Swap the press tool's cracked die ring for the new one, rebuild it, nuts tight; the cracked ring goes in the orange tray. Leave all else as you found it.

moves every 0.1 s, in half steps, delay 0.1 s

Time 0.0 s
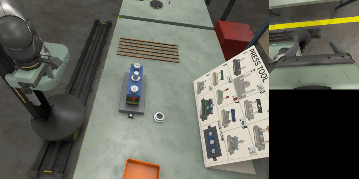C552 R434631340500600500491500400110e388546414

hold
B500496500
B500485500
B500470500
B500457500
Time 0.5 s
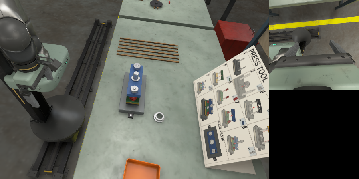C552 R433631334500600500491500400110e388546407

B500447500
B500443500
B500443500
B500447500
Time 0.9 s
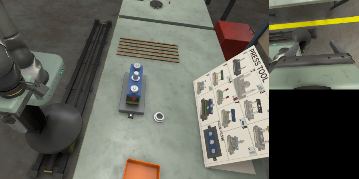C552 R431631309500600500491500400110e386546383

B500455501
B500466501
B500481500
hold
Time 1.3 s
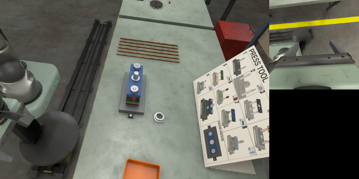C552 R430631294500600500492500400110e384546369

hold
hold
hold
hold
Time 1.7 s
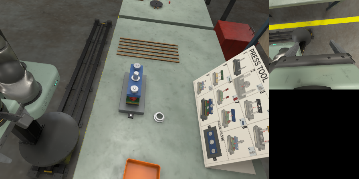C552 R430631294500600500491500400110e384546368

R520494514500538500500
R542490529500574500460
R564484546500586500460
R579480556500588500460
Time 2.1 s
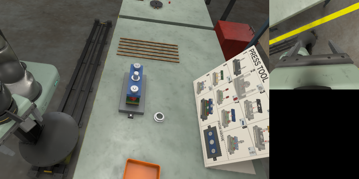C552 R436629298500600500457500410086e384546368

R586478561500588500477
R587478563502588499500
R587480563502588499500
R587480563500586500500
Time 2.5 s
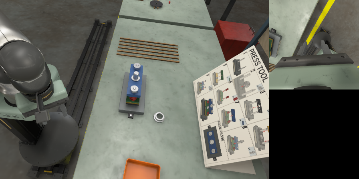C552 R457624313500600500407500464048e388547368

R587480563500588500500
R587480563501588497500
R586480561501588497500
R586482561500588500500
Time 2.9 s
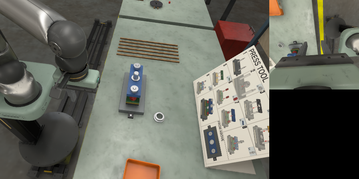C552 R474620325500600500402500521048e393547365

R587482563500588500500
R587484563500588500500
R587486563501588497500
R585488559501588497500
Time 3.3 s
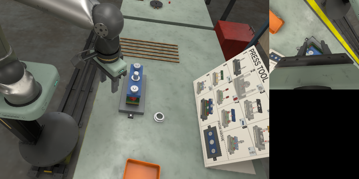C552 R493616339499600500436500577048e404549361

R570494549500588500500
R549504536500582500500e544516495
R524504518499550498500
R506500503499518498500
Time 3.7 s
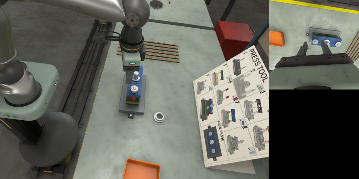C552 R507615349500600500494500600048e417554359

hold
hold
R506518503502498499500
R516538504
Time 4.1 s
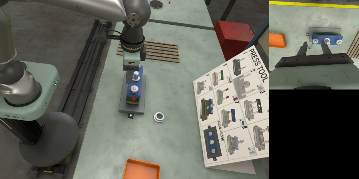C552 R507616349500600500496500600048e418554359

R525562504500498500500
R526576505500496500500
R524574505
R515562503
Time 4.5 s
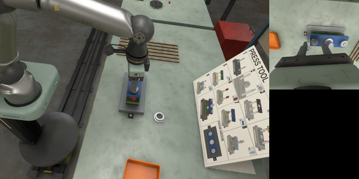C552 R513630350500600500493500600048e423556358

R507538500
R503518501
hold
hold
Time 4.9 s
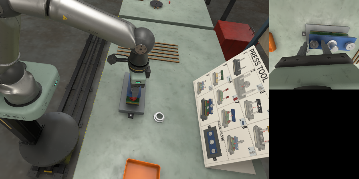C552 R514637350500600500493500600048e426558357

hold
R499500498500500500460
R500500500500500500460
R500500500500500500460
R502500499500500500490
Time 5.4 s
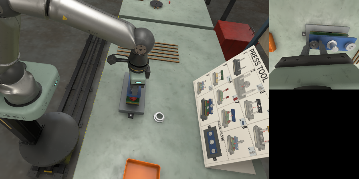C552 R514637350500600500493500600031e426558357

R502500499500500500490
R502500499500500500490
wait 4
R500500500500450500500
R500500500500400500500
R500500500500384500500
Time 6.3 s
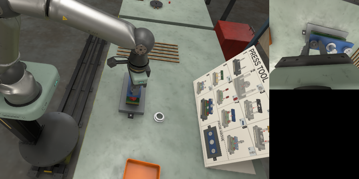C552 R514637350500600500457500590031e426558356

R501500502500382500500e498504476
R501500502500382500500
R501500502500382500500
R501500502500382500500
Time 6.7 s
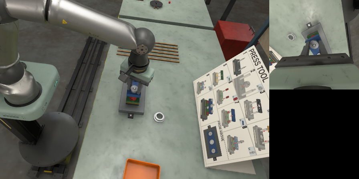C552 R514637350500600500406500534031e426559352

R499500503502382499500e497504474
R499500503502382499500
R499500503502382499500
R498502501500382500500e497508471
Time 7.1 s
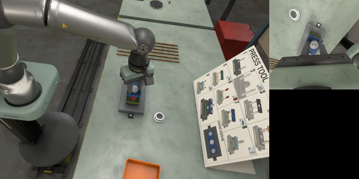C552 R514637350500600500415500448031e426560347

R498502501500382500500
R498502501500382500500
R498502501500382500500e500512468
R498502501501382502500
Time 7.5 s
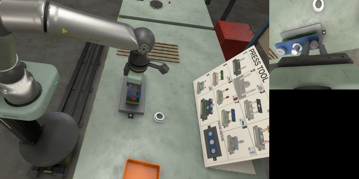C552 R515637350500600500488500401031e426562341

R498502501501382502500
R497502499500382500500e501518462
R497502499500382500500
R497502499500382500500
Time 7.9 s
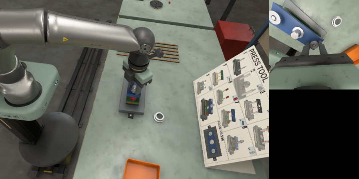C552 R514637350500600500571500429031e426565334

R497502499500384500500e506526459
R499502498500384500500
R499502498500382500500
R499502498500382500500e512534461
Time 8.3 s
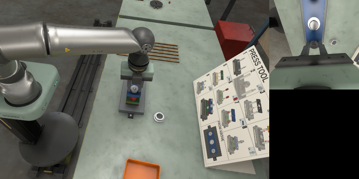C552 R514637350500600500599500510031e428571325

R499502498500382500500
R499502498500382500500
R500502500500390500500e513538467
R502502499500432500500
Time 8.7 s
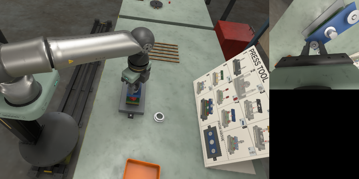C552 R514637350500600500554500584031e430578318

hold
hold
R502502499500500500500
hold
R502502499500508500510
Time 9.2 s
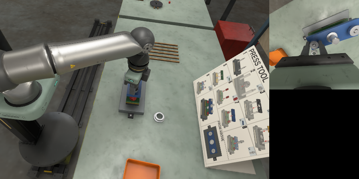C552 R514637350500600500536500593031e431581315

R502502499500550500509
R500500500500596500500
R498498501500616500500e489466532
R500498500500618500500
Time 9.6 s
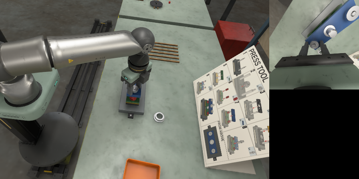C552 R514637350500600500576500565040e430577318

R502498499500616500500
R501496502500618500500
R500498500500618500500e492474535
R500500500500618500500
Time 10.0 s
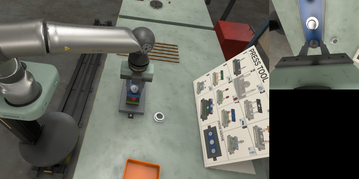C552 R514637350500600500598500481040e427570327

R499500498500618500500
R500500500500616500500
R498500501500616500500e498484532
R500500500500616500500
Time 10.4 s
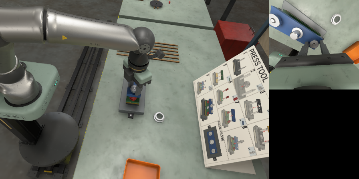C552 R514637350500600500547500412040e426565335

R500500500500618500500
R501500502500618500500
R500500500502618499500e499490526
R500498500500618500500
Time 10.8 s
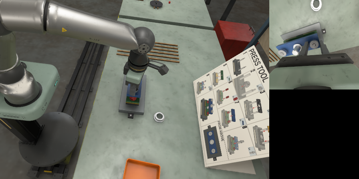C552 R514637350500600500450500414040e425561343

R500500500501616502500
R501500502500616500500
R499500498500618500500e498492520
R500500500500618500500
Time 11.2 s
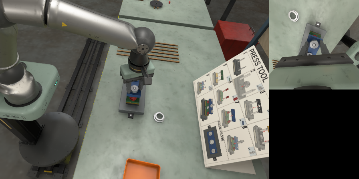C552 R514637350500600500403500475040e426560348

R500500500500616500500
R500500500500616500500
R500500500500618500500
R500500500500602500460e500498512
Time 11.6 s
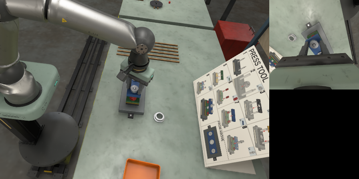C552 R514637350500600501420500560040e426558353

R498500501500518500500
R499500498500428500500
R499500498500388500500
R499500498500382500500
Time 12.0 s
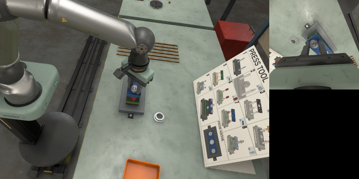C552 R514637350500600500411500545031e426559352

R499500498500382500500e498506473
R499500498500382500500
R499500498500382500500
R499500498499382498500
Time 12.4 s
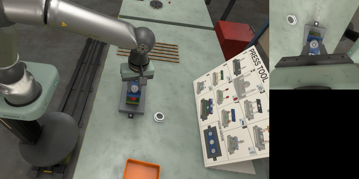C552 R514637350500600500405500468031e426560348

R500500500499382498500e499508470
R500502500500382500500
R500502500500382500500
R500502500500382500500
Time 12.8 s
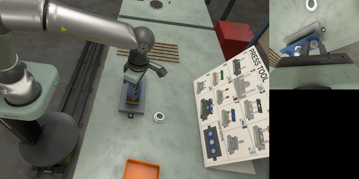C552 R514637350500600500466500406031e426561343

R500502500500382500500e502516464
R500502500500382500500
R500502500500382500500
R500502500500382500500
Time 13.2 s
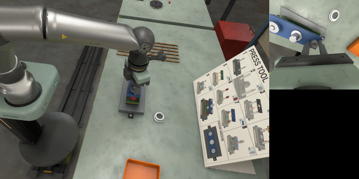C552 R514637350500600500553500415031e426564336

R500502500500382500500e506524459
R500502500500382500500
R500502500500382500500
R500502500500382500500e509532460
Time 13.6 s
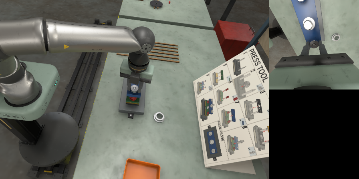C552 R514636350500600500599500488031e427569328

R500502500500382500500
R498502501500382500500
R498502501500382500500e513538462
R498502501500392500500
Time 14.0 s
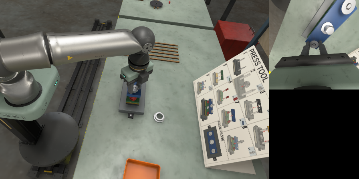C552 R514636350500600500571500571031e429575320

R498502501500432500500
hold
hold
hold
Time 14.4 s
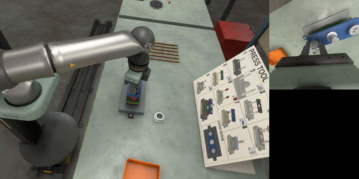C552 R514636350501600500536500593031e431580315

R498502501501550502510
R498502501501600502509
R500500500500618500500e488466530
R500500500500618500500
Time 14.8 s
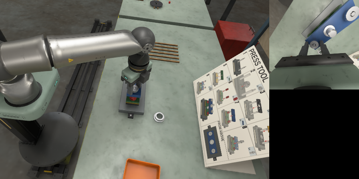C552 R514637350500600500582500557040e429575320

R500500500500618500500
R501498502500618500500e492470537
R500498500500618500500
R500500500500618500500
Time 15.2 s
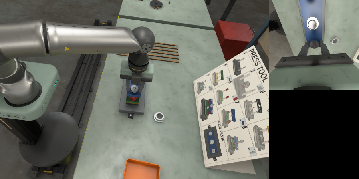C552 R514637350500600500598500482040e427570326

R500498500500618500500e493478536
R500498500500616500500
R500500500501618502500
R500500500500618500500
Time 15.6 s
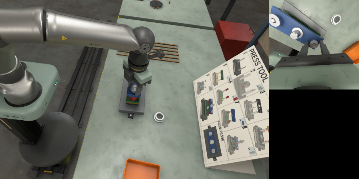C552 R514636350500600500547500412040e426565334

R502500499500616500500e498486529
R498500501500616500500
R500502500500618500500
R500498500500618500500e501492525
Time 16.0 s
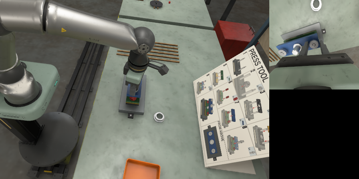C552 R514637350500600500460500408040e426561342

R500498500500618500500
R500500500500618500500
R501500502500616500500
R500500500500616500500
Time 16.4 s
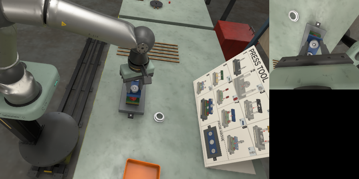C552 R514636350500600500403500474040e426559348

R500500500500618500500e500496516
R500500500500618500500
R501502497500618500500
R498500501500600500460
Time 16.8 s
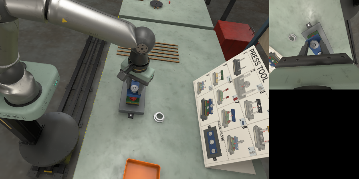C552 R514636350500600500420500560040e426559352

R498500501500518500500
R500500500500430500500
R500500500500390500500e498504476
R500500500500382500500
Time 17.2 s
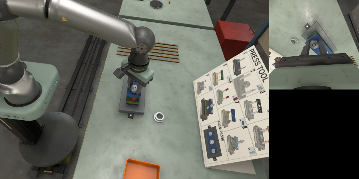C552 R514636350500600500416500555031e426558354

R500500500500382500500
R500500500500380500500
R500500500500382500500e498506473
R500500500502382499500
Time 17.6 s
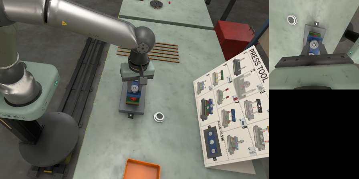C552 R514636350500600500405500468030e426559349

R500500500500382500500
R498500501500382500500e499510470
R498500501500382500500
R498500501500382500500
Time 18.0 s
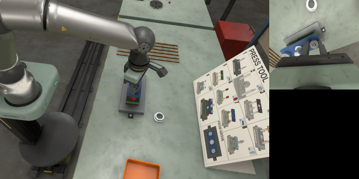C552 R514636350500600500466500406030e426561343

R498500501500382500500
R498500501500384500500e502518464
R499500498500382500500
R499500498500382500500
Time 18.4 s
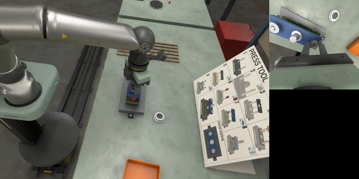C552 R514636350500600500553500415030e426564336

R499502498500384500500
R499502498500382500500e508526458
R499502498500382500500
R499502498500382500500
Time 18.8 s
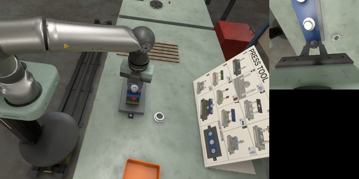C552 R514636350500600500600500500030e427570326

R499502498500382500500e512534461
R500502500500382500500
R500502500500384500500
R500502500500392500500e513536467
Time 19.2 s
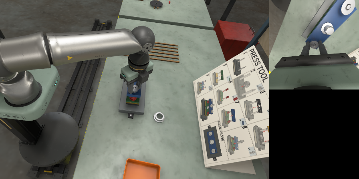C552 R514636350500600500571500570030e429576320

R500502500500432500500
R500502500500476500500
hold
hold
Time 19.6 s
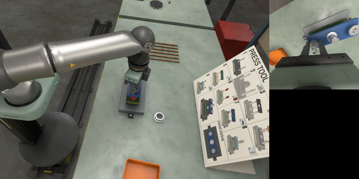C552 R514636350500600500536500593030e431580315

R500502500500550500510
R500502500500600500500
R500498500500616500500e487466533
R500498500500618500500
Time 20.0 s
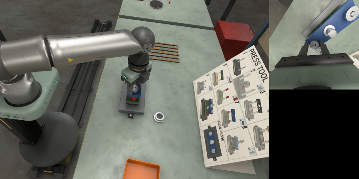C552 R514636350500600500576500566040e429577318

R500498500500618500500
R501498502500618500500e491470536
R502500499500618500500
R500500500500618500500
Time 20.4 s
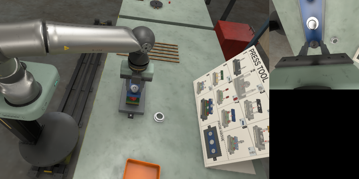C552 R514636350500600500598500481040e427570326

R498498501500616500500e493478536
R500498500500616500500
R502500499500616500500
R501500502500618500500e499484531
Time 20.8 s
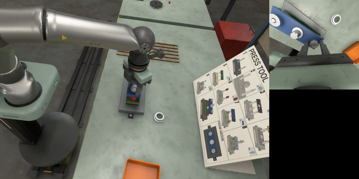C552 R514636350500600500547500412040e426565335

R500500500500618500500
R499500498500618500500
R498500501500618500500
R500500500501616502500e500494523
